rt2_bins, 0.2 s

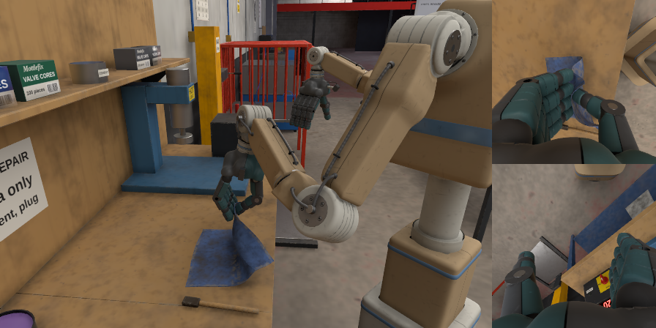R 662 -242 228, 0 0 -100, 0 100 0, 156, tips 0 -96 181, 43 93 184, 14 93 184, -14 93 184, -43 93 184. L 404 394 123, 15 13 -98, -70 -69 -20, 0, tips 0 9 177, 43 -12 182, 14 -12 182, -14 -12 182, -43 -12 182. Camera -265 893 596, 72 -58 -38, -63 -78 -1

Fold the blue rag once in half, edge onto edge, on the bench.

0 128 128 128 128 128 128 0 128 128 128 128 128 128 128 128 128 128 128 128 128 128 128 128 128 128 128 128 128 255 128 128 128 128 128 128 128 128 128 128 128 128 128 128 128
